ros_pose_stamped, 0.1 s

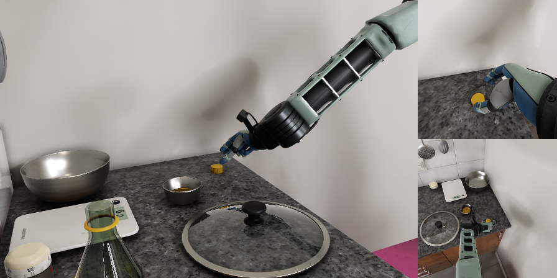R 542 530 45, 39 62 -68, 88 -48 7, 51, tips 13 8 105, 20 71 105, 5 71 105, -8 34 55, -18 33 50. Camera -323 904 368, 90 -34 -28, -37 -93 -4
pose: {position: {x: 0.5424, y: 0.5300, z: 0.0452}, orientation: {x: -0.780, y: -0.481, z: -0.360, w: 0.175}}
gripper: {position: 0.0509}
thumb: {thumb_x: 0.0126, thumb_y: 0.0077, thumb_z: 0.1047}
index: {index_x: 0.0197, index_y: 0.0710, index_z: 0.1052}
middle: {middle_x: 0.0054, middle_y: 0.0715, middle_z: 0.1052}
ring: {ring_x: -0.0084, ring_y: 0.0338, ring_z: 0.0553}
little: {little_x: -0.0181, little_y: 0.0326, little_z: 0.0500}

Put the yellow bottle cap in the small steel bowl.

pose: {position: {x: 0.5429, y: 0.5319, z: 0.0422}, orientation: {x: -0.780, y: -0.481, z: -0.360, w: 0.175}}
gripper: {position: 0.0481}
thumb: {thumb_x: 0.0126, thumb_y: 0.0097, thumb_z: 0.1047}
index: {index_x: 0.0197, index_y: 0.0690, index_z: 0.1052}
middle: {middle_x: 0.0054, middle_y: 0.0695, middle_z: 0.1052}
ring: {ring_x: -0.0085, ring_y: 0.0338, ring_z: 0.0554}
little: {little_x: -0.0179, little_y: 0.0327, little_z: 0.0500}
